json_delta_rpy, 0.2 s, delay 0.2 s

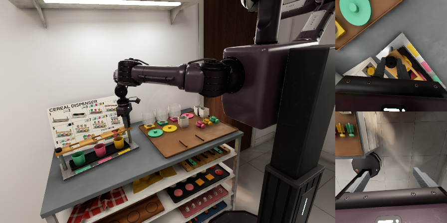R 361 -469 1210, 0 0 -100, 7 -100 0, 110. L 575 426 940, 0 0 -100, -79 61 0, 26. Base. Camera -354 597 1355, 84 -40 -36, -46 -89 -8

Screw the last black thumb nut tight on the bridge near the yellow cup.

{"left": {"rotation": {"roll": -0.1, "pitch": 0.0, "yaw": -22.7}, "grip": 0.00}}
